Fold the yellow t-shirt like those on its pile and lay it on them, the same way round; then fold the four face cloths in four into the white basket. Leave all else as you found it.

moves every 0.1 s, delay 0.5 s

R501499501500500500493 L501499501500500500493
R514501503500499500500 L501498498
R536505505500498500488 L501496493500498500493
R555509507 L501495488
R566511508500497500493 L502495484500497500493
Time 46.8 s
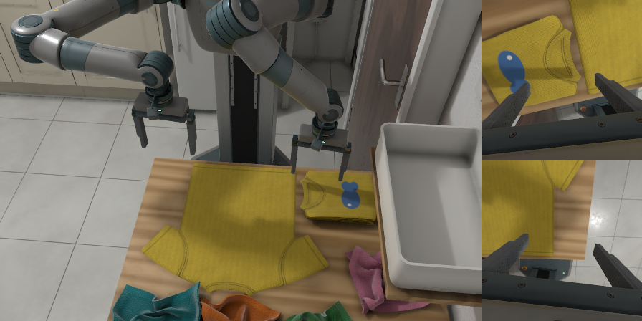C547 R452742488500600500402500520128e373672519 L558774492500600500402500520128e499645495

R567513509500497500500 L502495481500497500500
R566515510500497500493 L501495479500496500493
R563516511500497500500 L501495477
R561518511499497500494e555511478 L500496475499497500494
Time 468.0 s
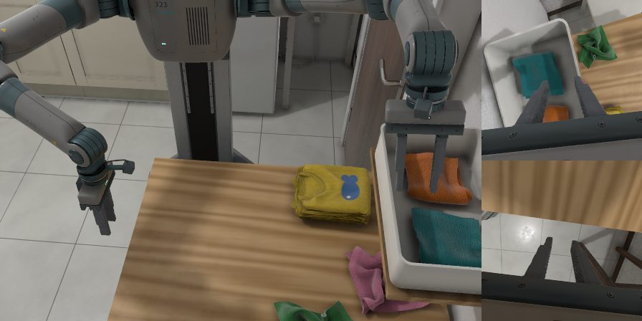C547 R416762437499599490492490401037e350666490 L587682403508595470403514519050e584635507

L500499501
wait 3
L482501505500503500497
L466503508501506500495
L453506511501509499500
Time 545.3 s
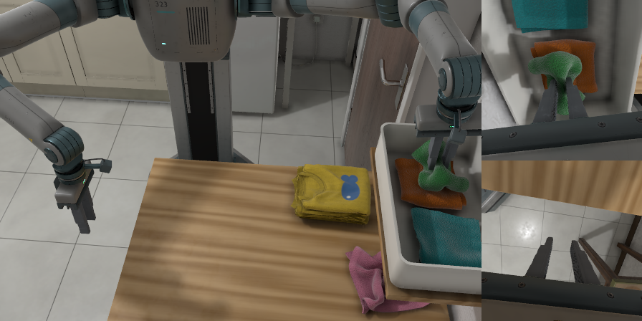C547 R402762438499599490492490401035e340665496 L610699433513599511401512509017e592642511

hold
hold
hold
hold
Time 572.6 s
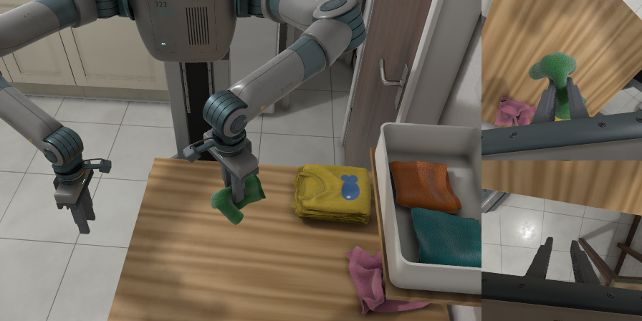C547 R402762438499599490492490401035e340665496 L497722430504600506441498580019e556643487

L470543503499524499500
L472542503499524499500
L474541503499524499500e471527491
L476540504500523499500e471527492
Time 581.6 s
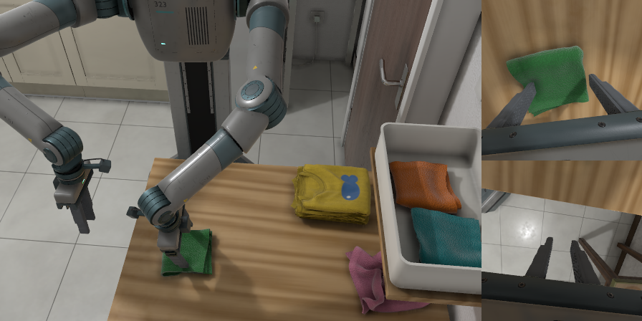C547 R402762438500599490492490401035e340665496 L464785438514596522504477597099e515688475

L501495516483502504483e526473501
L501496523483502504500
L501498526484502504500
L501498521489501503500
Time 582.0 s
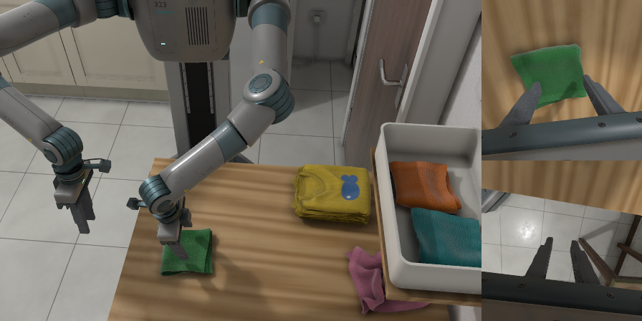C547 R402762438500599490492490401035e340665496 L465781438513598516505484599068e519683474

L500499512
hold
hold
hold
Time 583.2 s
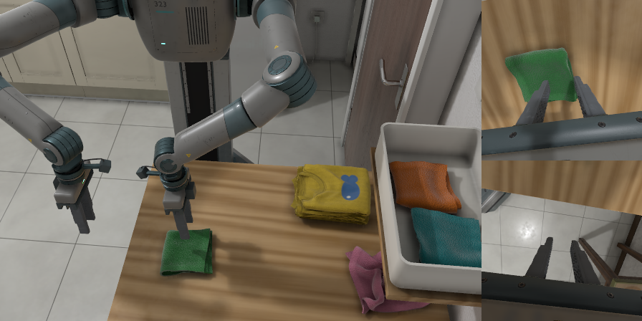C547 R402762438500599490492490401035e340666496 L465781447508599488506511599048e530671475

L501509501499499500492
L501505497498499500500
L501502494497500500492
L501500493
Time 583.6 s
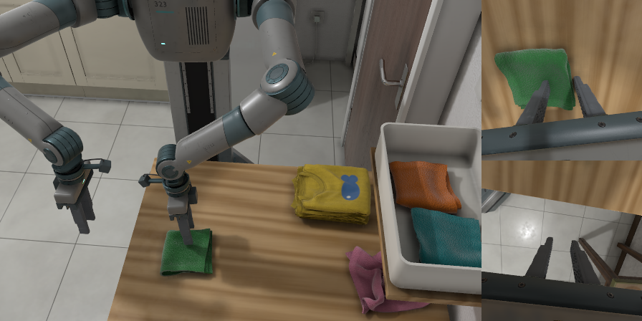C547 R402762438500599490492490401035e340666496 L465788448509599487498514599048e529676475

L501500493498500500490
L501500494498500500490
L502500495498500500492
L502500495498500500500
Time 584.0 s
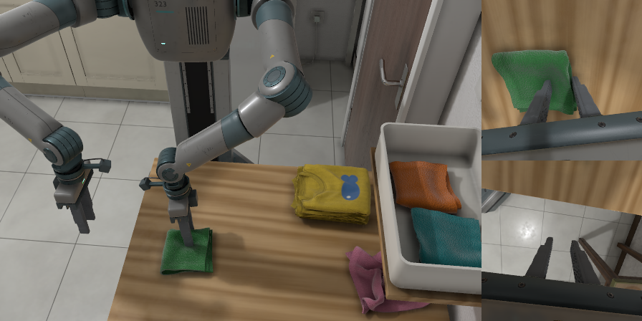C547 R402762438500599490492490401035e340666496 L465791447509598485497515599033e528678475

hold
hold
hold
L501501500500500500492
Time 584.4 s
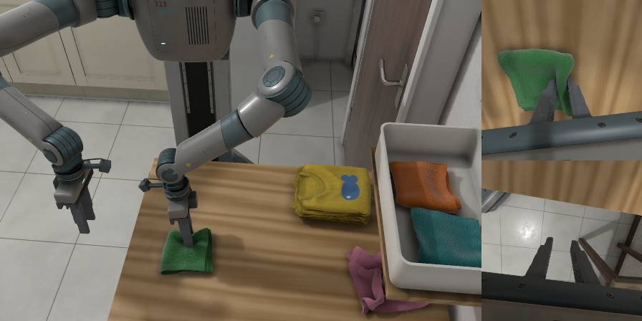C547 R402762438500599490492490401035e340666496 L465791445509598483497518598016e528678475

hold
hold
hold
L501501500500500500495
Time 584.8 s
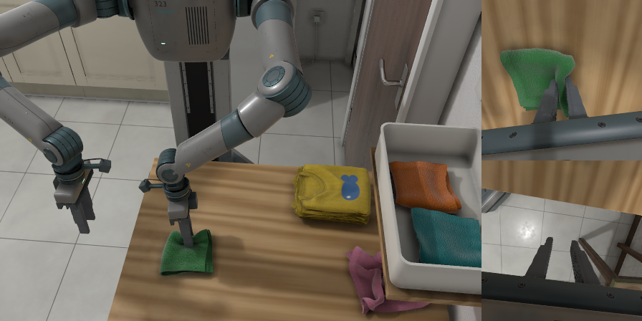C547 R402762438500599490492490401035e340666496 L465791444509598481497519598016e528678475

hold
L501501501500500500495
L501501501500500501495
L501501501500500501495
hold
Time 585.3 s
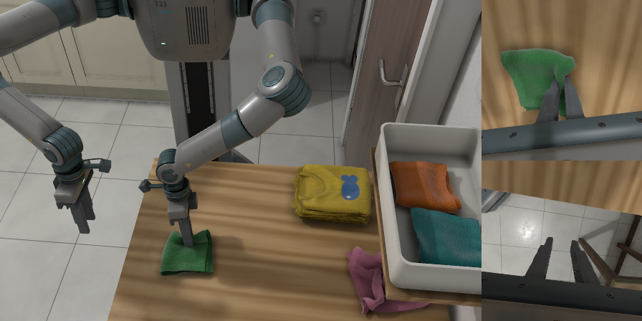C547 R402762438500599490492490401035e340666496 L465791444510598481497519598010e528678475

L501501501500500500500
hold
hold
L501501501500500500510
L501501501500500500507
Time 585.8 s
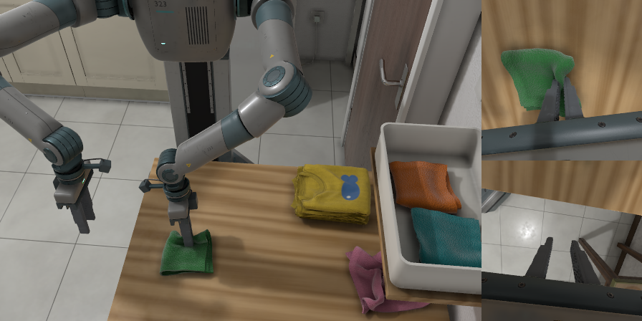C547 R402762438500599490492490401035e340666496 L465791443509598481497519598009e528678475

L501501501500500500505
L501501502
L501501503501500500508
L501501505
L501501506502500500508
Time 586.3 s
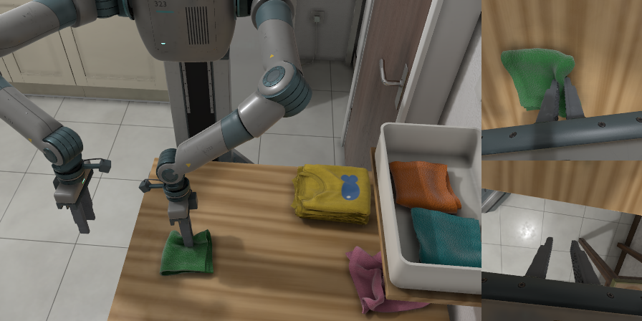C547 R402762438500599490492490401035e340666496 L465791443509598481497519598019e528678475

L501501507502500500500
L501501508503500500508
L501501510503500500500
L501500510504500500500
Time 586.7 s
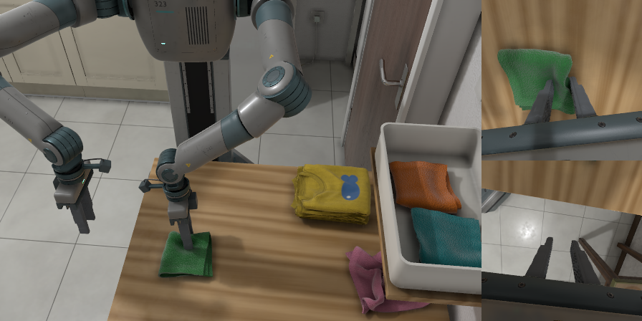C547 R402762438500599490492490401035e340666496 L465791444509598481497519598032e528678475

L501496508506500500500
L501492504507500501497
L501488501508500501500
Re503502498 L501486499509500500500e500497500
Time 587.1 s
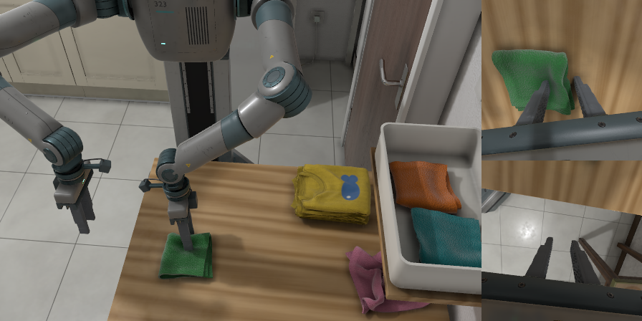C547 R402762438500599490492490401035e340666496 L465791445509598483497518598049e528678475

L501484498509500500500e499498500
L500484498508500500500e497497500
L501488499506500500500
hold
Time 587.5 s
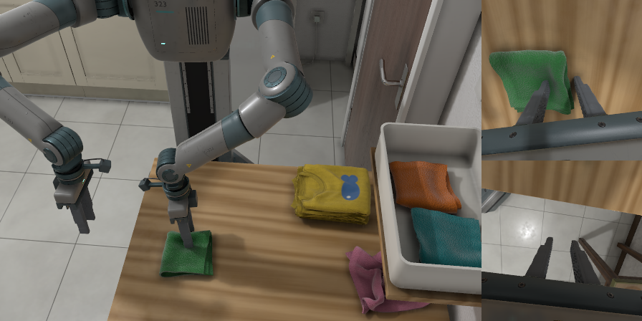C547 R402762438500599490492490401035e340666496 L465790447509599488497513599046e529678475

hold
hold
hold
L501500496500500500497
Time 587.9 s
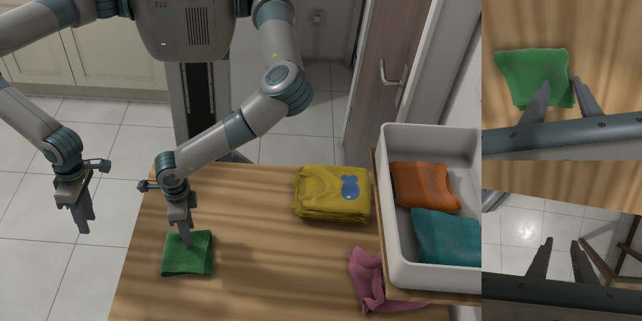C547 R402762438500599490492490401035e340665496 L465786446509600497496503600046e529677475

L502501491
L503503489
L502504491
L502506494
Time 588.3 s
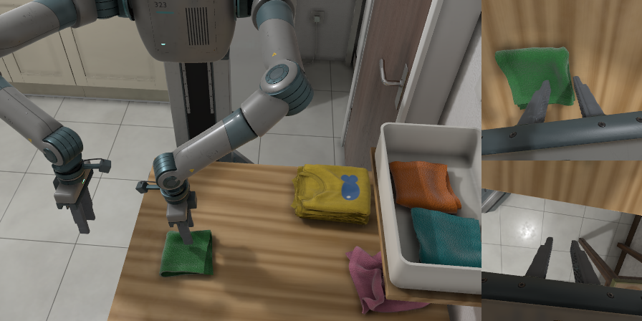C547 R402762438500599490492490401035e340665496 L466784446509600500496500600046e529676475

L501507497
L501508499
L501509501
L501511501
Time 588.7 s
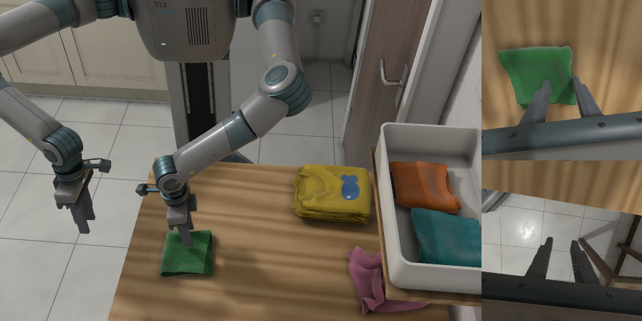C547 R402762438500599490492490401035e340665496 L466785444509600501496500600043e529677475

L501511501499500501497
L501509501499500501509
hold
L501504501500500500500
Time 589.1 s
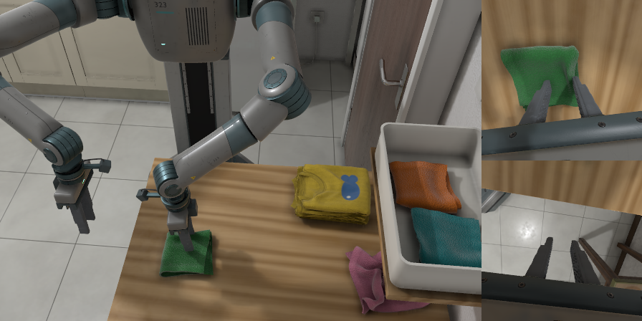C547 R402762438500599490492490401035e340666496 L466787442509600501496500600043e528680475

L501503501500500500490
L501503501501500500490
hold
hold
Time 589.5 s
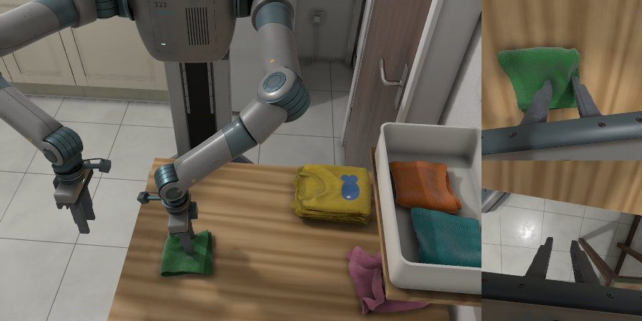C547 R402762438500599490492490401035e340665496 L466790442508600500496500600041e528682475

L502503502500500500492
hold
hold
hold
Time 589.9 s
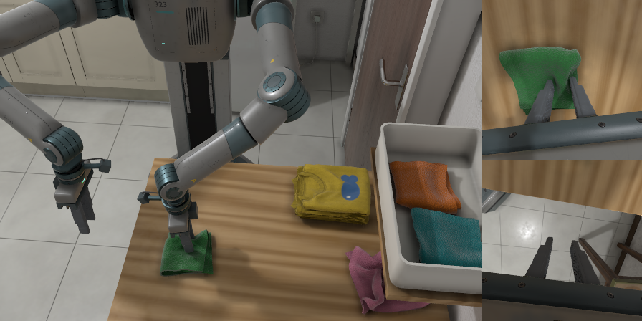C547 R402762438500599490492490401035e340666496 L466790442508600500496501600032e528682475

L501503502500500500490
L501503502501500500490
L501503502501500500492
L501503502501500500492
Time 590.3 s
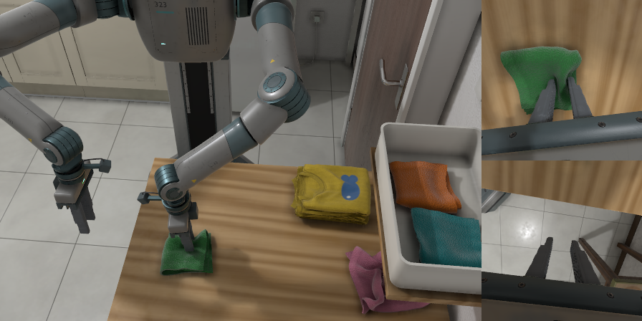C547 R402762438500599490492490401035e340666496 L466790442508600500496501600025e528682475

hold
hold
L502503502500500500494
hold
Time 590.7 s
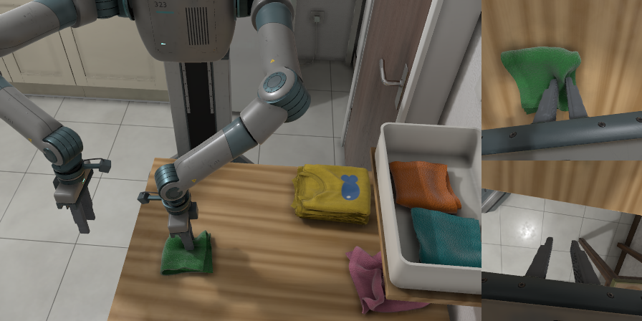C547 R402762438500599490492490401035e340666496 L466790442508600500496501600017e528682475

L502503502500500500494
L501503502500500500494
L501503502501501500494
hold
hold
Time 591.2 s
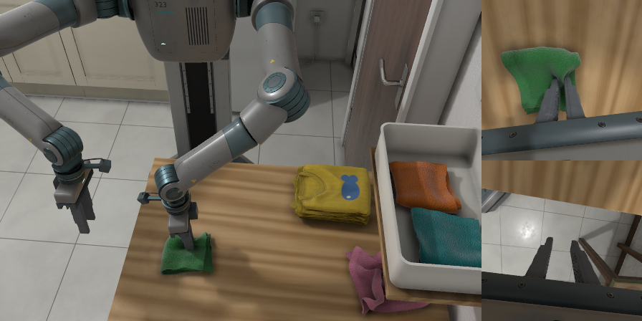C547 R402762438500599490492490401035e340666496 L466790442508600500496501600012e528682475

L502503502500500500500
hold
hold
hold
hold
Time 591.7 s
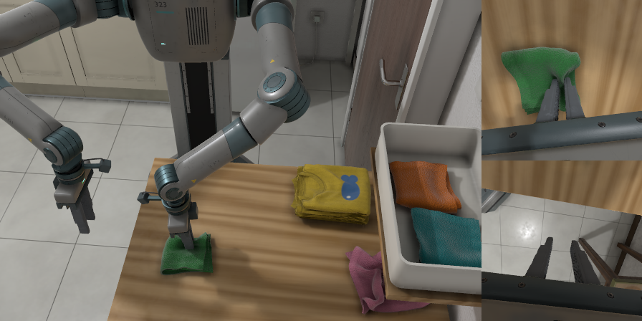C547 R402762438500599490492490401035e340666496 L466790442508600500497500600011e528682475

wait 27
R499500503500505497503 L501503502501500500510
R496501505500510493505 L501503502501500500513
R494503506501513490500
R493503507501515489500 L501503502500500500507
R494503506501516489500e482507514
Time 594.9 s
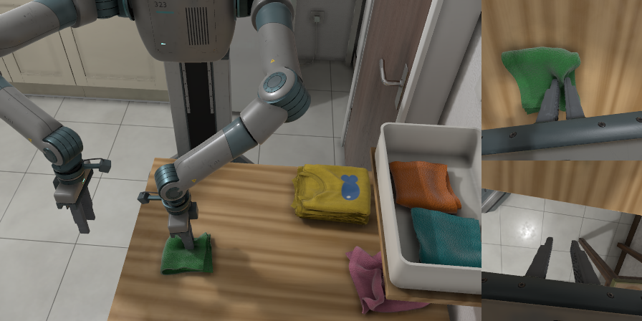C547 R402762438500599490492490401035e340666496 L466790442508600499497501600011e528682475

R495503506501517489500e482508514 L502502502500500500507e496501499
R496504506501517489500
R496504506501518490504 L502502501500500500507
R496505507501518490500
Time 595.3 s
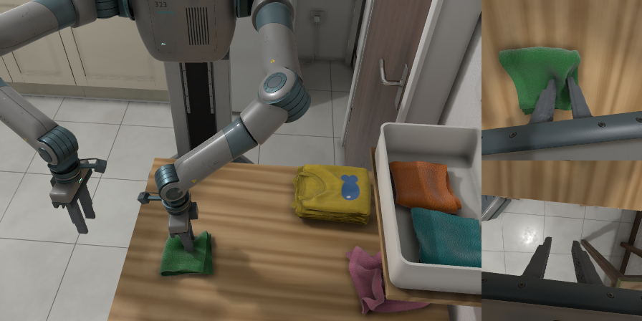C547 R401763439504599490483491402040e336667498 L466790442508600500497500600024e528682475

R497504507501518490503
R497504507501517489500 L501501501500496500500
R497505507502517488500 L500502501500492500500
R498504507503517488500 L499502501500489501500
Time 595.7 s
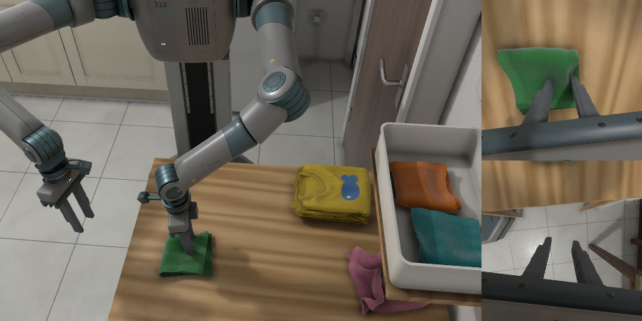C547 R399764441515598490465495406040e330669503 L466790442508600500497501600037e528681475

R498504507503516487500 L498502501500488501500
R499504508504516488503e487511515 L497501501500487501500
R498504508503516488500e486510516 L496502501500487501500
R498504508504517488500e487508516 L495502502500487501500
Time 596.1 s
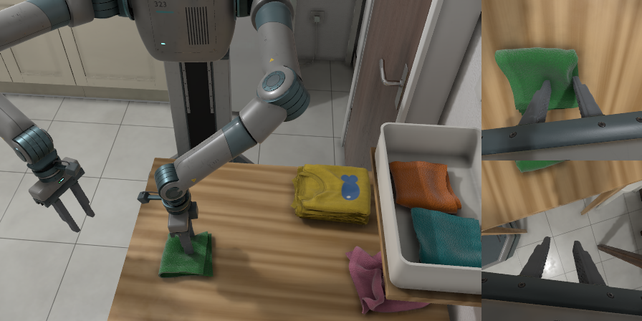C547 R397766443524596487447502415045e324673508 L466790442508600500496501600043e527681475

R498505508503517487500 L494502502500487501500
R499504508503517487500 L492501502500487501500
R500505509503516487503 L491501502500487502500
R500505509504516488500 L491501503501487502500
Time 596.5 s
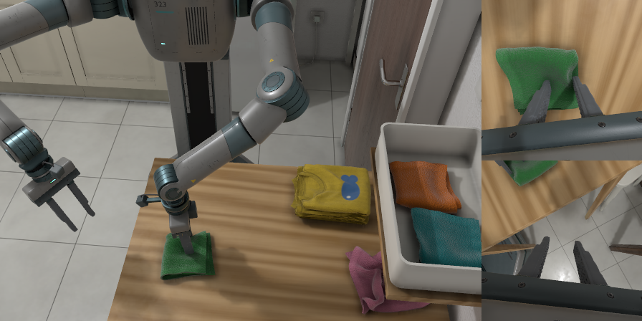C547 R396768445534593485433513427048e318677514 L465790442508600500484501599044e527682475

R500505509504516488500 L491502503501487502500
R501504509504516488500 L491502503500487501500
R502505509503516487500 L490501503500487501500e490504500
R502505509503516486500 L490501503500485501500e489501500
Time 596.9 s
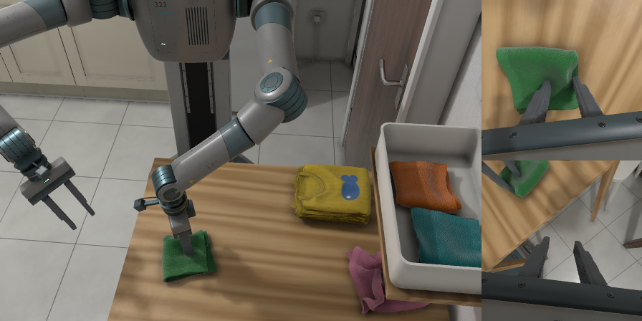C547 R395769447544588481423526441048e313680520 L463790442507600501470501595044e526682475

R502506509503516486503 L490501502500483502500
R503506510502516485500 L490501502499481502500
R504506510502516485500 L490501502499480502500
R504507510502516485500 L489501502499479502500
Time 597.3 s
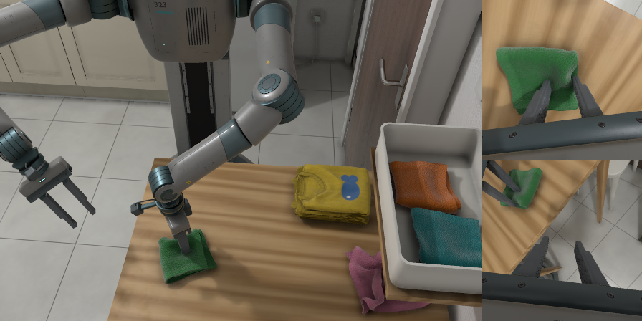C547 R395771450552582476418539458051e309683527 L460790442505600502456501590044e524683475

R504507510502516485503 L488501502499479502500
R504507511502516485500 L487501502499479502500
R504507512502516485500 L487501502499479502500
R505507512503516485500e498504506 L486501502499479503500
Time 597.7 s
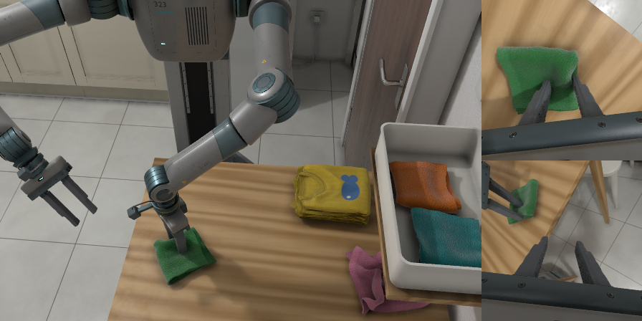C547 R395773453559575469419553474054e306687533 L457790442504600502441501581044e522683474

R507506513502516485500e501496497 L485501502499479503500e489502500
R508504514501512487500e502492493 L483501502499479502500
R511504516499508491503e502496494 L481501503500478501500
R514503517498504493500e502501495 L478501503500477501500
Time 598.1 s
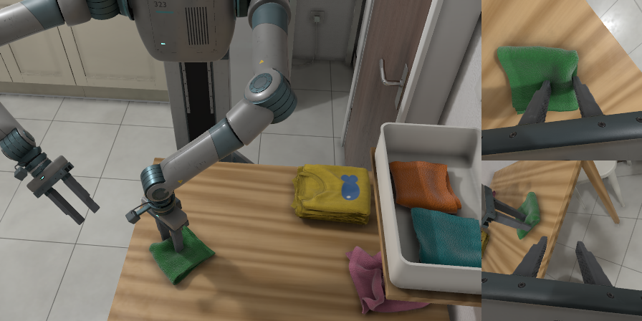C547 R396776456564565460426567490057e304691539 L453790442503600501424501565044e520683474

R518503519498503494500e503506495 L475501503500477501500
R518502516498503494500 L475501503500477501500
R517502512498502494500 L475501503500478501500
R514502507e502513499 L477501504500484501500
